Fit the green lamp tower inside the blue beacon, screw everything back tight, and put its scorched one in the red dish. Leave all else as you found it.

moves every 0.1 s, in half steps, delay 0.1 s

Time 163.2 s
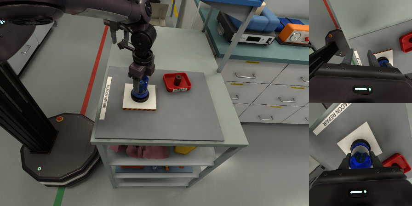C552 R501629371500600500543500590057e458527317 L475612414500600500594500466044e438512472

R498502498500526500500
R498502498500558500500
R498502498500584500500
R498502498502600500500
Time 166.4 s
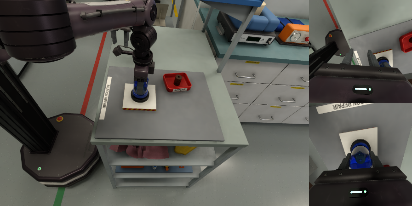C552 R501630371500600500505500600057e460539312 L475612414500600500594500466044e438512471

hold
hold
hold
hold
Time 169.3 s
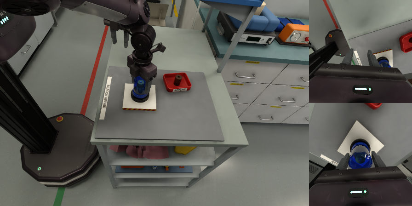C552 R501630370501600500579499438067e457524319 L475612414500600500594500466044e438512472

R498498498500392500500e500502506
R498498498500392500500e502504502
R496498498500392500500e502506502
R496498498500392500500e501500508
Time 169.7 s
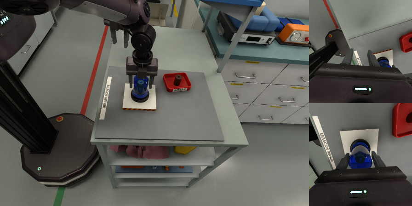C552 R501630371501600500599499517067e457524319 L475612414500600500594500466044e438512471

R498498500500394500500
R498498500500412500500
R496498498500434500500
R498498498500464500500
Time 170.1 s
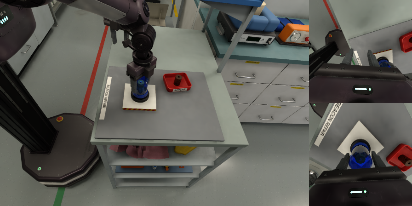C552 R501630371500600501559500581067e456521321 L475612414500600500594500466044e438512471

hold
hold
R498498498500500500483
hold
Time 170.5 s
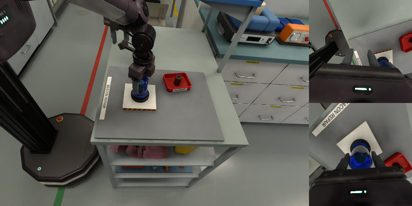C552 R501630371500600500545500589067e455520322 L475612414500600500594500466044e438512471

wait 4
R498500498500500500492
hold
hold
R498500498500526500500
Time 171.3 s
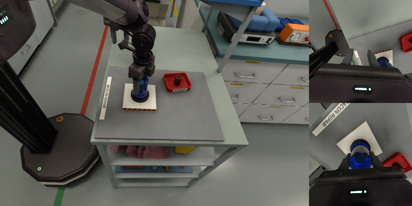C552 R501630371500600500545500589057e455520322 L475612414500600500594500466044e438512471

R498500498500556500500
R498500498500582500500
R498500498500600500500
R498500498500606500500
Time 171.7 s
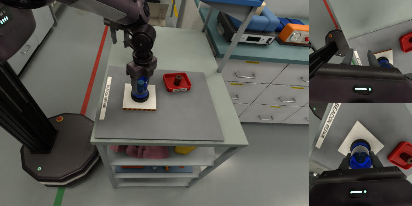C552 R501630371500600500575500566057e456523320 L475612414500600500594500466044e438512471

R498500498500608500500
R498500498500608500500
R498500498500608500500
R498500498500610500500
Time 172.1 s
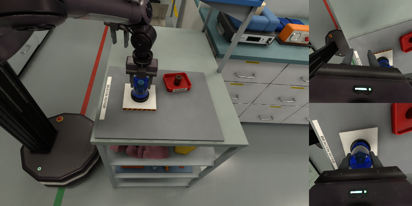C552 R501630371500600500599500490057e459530316 L475612414500600500594500466044e438512471

R498500498500608500500
R498500498500608500500
R498500498500608500500e502510504
R498500498500610500500e501500508
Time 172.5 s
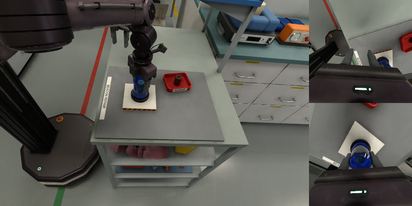C552 R501630371500600500559500419057e460536313 L475612414500600500594500466044e438512472

R498500498500610500500e500500506
R498500498500608500500e500500506
R498500498500608500500e502506508
R498500498500608500500e502506508
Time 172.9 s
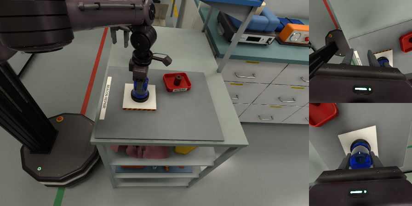C552 R501630371500600500480500402057e460536313 L475612414500600500594500466044e438512472

R498500498500608500500e500500506
R498500498500610500500e501500508
R498500498500610500500e500500506
R498500498500608500500
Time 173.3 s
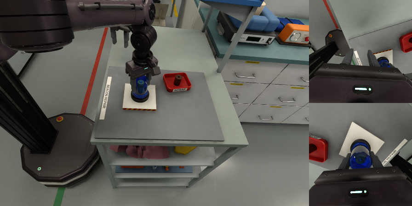C552 R501630371500600500414500449057e460536313 L475612414500600500594500466044e438512471

R498500498498608500500e500502506
R498500498500608500500e501498508
R498500498500608500500e500500504
R498500498500610500500e500500504
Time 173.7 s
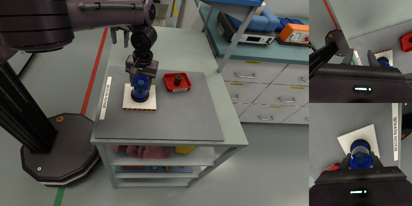C552 R501630371500600500404500529057e460536314 L475612414500600500594500466044e438512471

R498500498500610500500
R498500498500608500500e502510502
R498500498500604500500e500500504
R498500498500588500500
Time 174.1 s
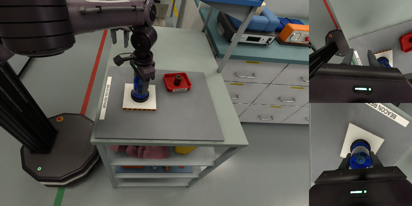C552 R501630371500600500458500591057e460537313 L475612414500600500594500466044e438512471

R498500498500568500510
R496500498500538500500
hold
hold
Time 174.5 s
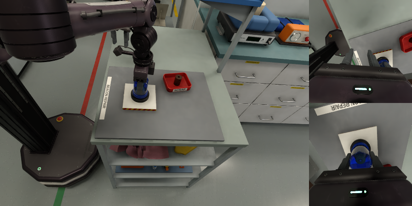C552 R501630371500600500507500600057e460539312 L475612414500600500594500466044e438512471

hold
hold
R498498498
hold
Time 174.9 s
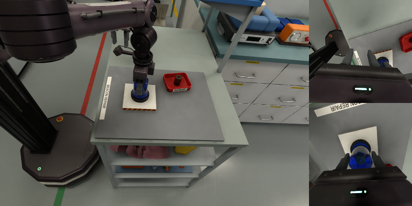C552 R501630371500600500508500600067e460539312 L475612414500600500594500466044e438512472

R498498500500498500500
R498498500500482500500
R498498498500458500500
R498498498500428500500e499484514
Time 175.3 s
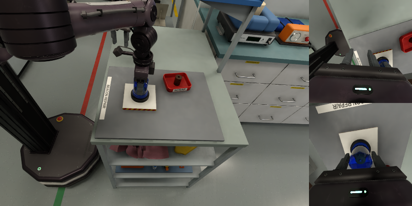C552 R501630371500600500497500600067e460539313 L475612414500600500594500466044e438512472

R498498498500404500500
R496498498500394500500e495472516
R496500498500396500500
R498498498500420500500
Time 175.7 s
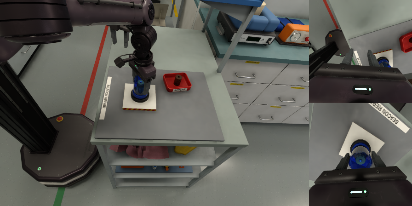C552 R501630370500600500432500573067e459534315 L475612414500600500594500466044e438512472

R498498498500446500500
R498498498500472500500
hold
hold
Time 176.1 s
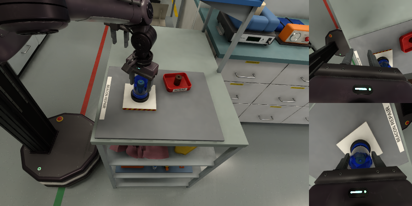C552 R501630370499600499411500545067e459531316 L475612414500600500594500466044e438512472

R498500500500502500483
hold
hold
hold
hold
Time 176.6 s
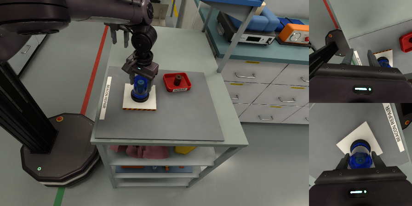C552 R501630371499600499411500546062e459531316 L475612414500600500594500466044e438512472

hold
R498498498500506500500
R498498498502544500492e504512500
R498498498502582500500
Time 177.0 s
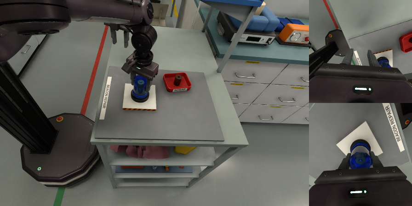C552 R501630371499600499412500547057e459531316 L475612414500600500594500466044e438512472

R498498498500582500500
R498498498500564498500
R498498498500550498500
R498498498500540498500e502508502
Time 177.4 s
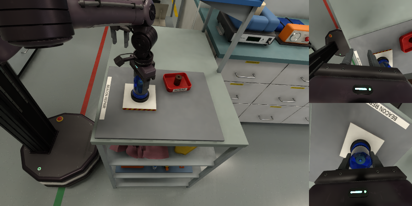C552 R501630371499600500450500587057e460535314 L475612413500600500594500466044e438512472

R498498498500532498500
R498498498500526498500
R498498498500516498500
hold
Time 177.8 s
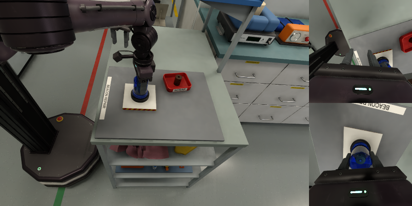C552 R501631371499600500471500596058e460537314 L475612414500600500594500466044e438512472

R496498498
hold
R496498498500506500523
hold
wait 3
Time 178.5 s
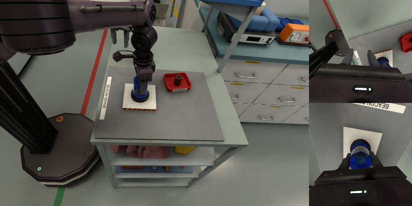C552 R501631371500600500472500596058e460537313 L475612414500600500594500466044e438512472

hold
R498496498
R498480498
R498458500e494474502
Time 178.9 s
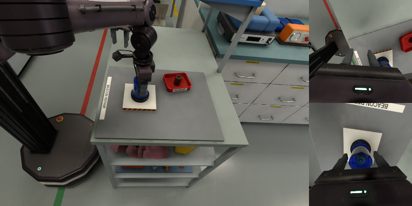C552 R501630370499600500475500597080e460537313 L475612413500600500594500466044e438512471

R498436498e488450507
R495422490e484444499
R488434463e480450473
R480456431e475456445
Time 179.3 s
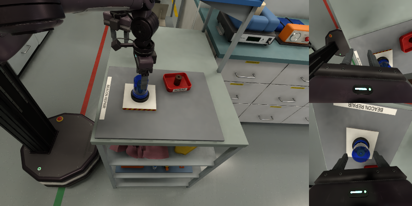C552 R501618370500600500475500597080e457527312 L475612414500600500594500466044e438512472

R477474413e472470430
R476482411e474486430
R479486421e474492438
R482488435
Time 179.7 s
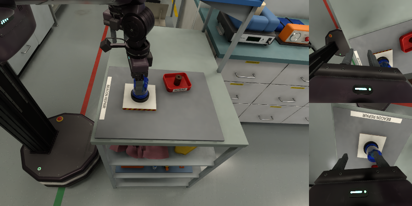C552 R496610353500600500475500597080e451520297 L475612413500600500594500466044e438512472

R485490453
R490494471
R493496484
hold
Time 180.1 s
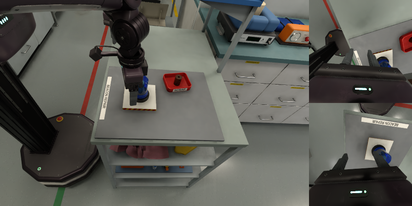C552 R493609342500600500475500597080e446519288 L475612413500600500594500466044e438512472

hold
hold
hold
hold
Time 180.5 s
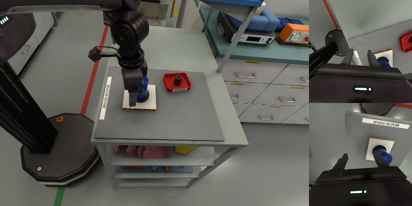C552 R493608341499600500475500597080e446519287 L475612413500600500594500466044e438512471

R498500502
hold
hold
hold
hold
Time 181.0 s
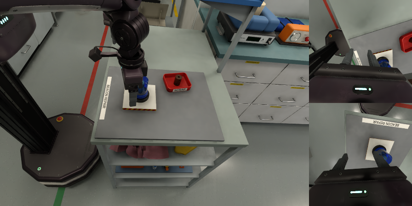C552 R493609342499600500475500597080e446519288 L475612413500600500594500466044e438512471

hold
hold
hold
hold
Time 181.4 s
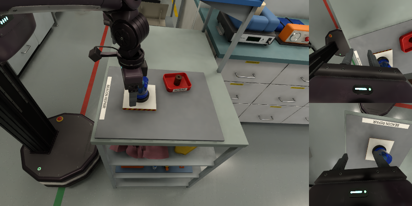C552 R493609342499600500475500597080e446519288 L475612413500600500594500466044e438512471

hold
hold
hold
hold
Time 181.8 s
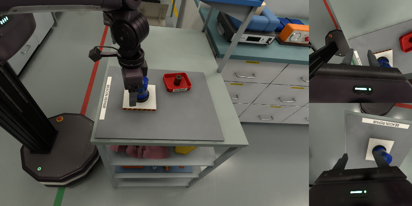C552 R493609342499600500475500597080e446519288 L475612413500600500594500466044e438512471

done
